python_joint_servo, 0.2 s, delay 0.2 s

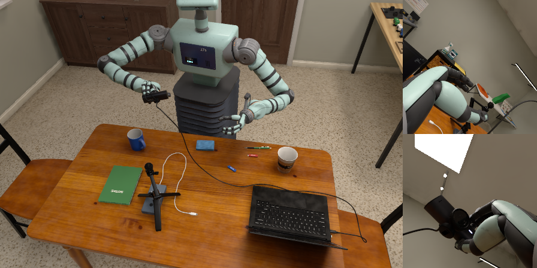R joints 75 51 -78 118 99 85 -82, 533 -28 442, 88 47 -1, 5 -7 100, 28, tips 12 16 104, 16 57 105, 3 57 105. L joints -1 44 4 128 40 -20 110, 473 265 333, 53 -84 10, -84 -54 -2, 52, tips 13 -7 105, 17 -71 105, 3 -71 105. Torso joints 265. Base. Camera 1330 553 1151, -66 -30 -69, -38 93 -4
right.servo_j([1.303, 0.886, -1.357, 2.062, 1.725, 1.477, -1.428])
right.gripper.move(0.028)
right.move_thumb(0.012, 0.016, 0.104)
right.move_index(0.016, 0.057, 0.105)
right.move_middle(0.003, 0.057, 0.105)
left.servo_j([-0.026, 0.769, 0.065, 2.233, 0.691, -0.344, 1.925])
left.gripper.move(0.052)
left.move_thumb(0.013, -0.007, 0.105)
left.move_index(0.017, -0.071, 0.105)
left.move_middle(0.003, -0.071, 0.105)
torso.move(0.265)
base.move(0.000, 0.000, 0.000)

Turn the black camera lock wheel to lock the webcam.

right.servo_j([1.298, 0.884, -1.348, 2.089, 1.716, 1.496, -1.461])
right.gripper.move(0.014)
right.move_thumb(0.016, 0.049, 0.092)
right.move_index(0.017, 0.037, 0.098)
right.move_middle(0.003, 0.045, 0.100)
left.servo_j([-0.054, 0.774, 0.082, 2.254, 0.693, -0.332, 1.925])
base.move(0.065, -0.024, 0.009)
